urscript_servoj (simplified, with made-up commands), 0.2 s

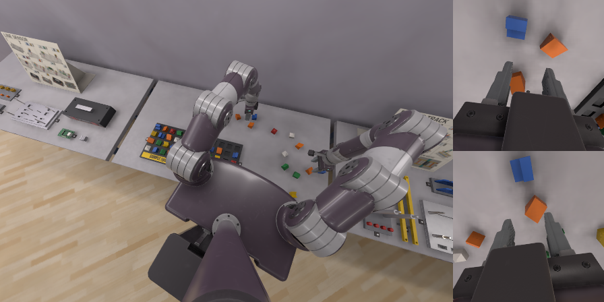R joints 17 58 12 100 1 9 52, 420 -299 74, 1 0 -100, -94 -34 0, 48. L joints -2 67 16 63 0 34 -68, 549 171 72, 0 0 -100, -94 -34 0, 48. Torso joints 883. Base. Camera -7 27 883, 32 17 -93, 47 -88 0
right: servoj([0.3010, 1.0181, 0.2140, 1.7525, 0.0096, 0.1494, 0.9161])
right: rq_move(124)
left: servoj([-0.0371, 1.1716, 0.2795, 1.0996, 0.0019, 0.5898, -1.1840])
left: rq_move(124)
set_torso([0.883])
set_base([0.000, 0.000, 0.0000])

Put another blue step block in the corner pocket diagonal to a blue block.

right: servoj([0.3966, 1.0765, 0.1751, 1.6438, -0.0101, 0.2347, 0.8314])
left: servoj([-0.0903, 1.3262, 0.1771, 0.9063, 0.0054, 0.7257, -1.1338])
set_base([0.000, 0.000, 0.0003])
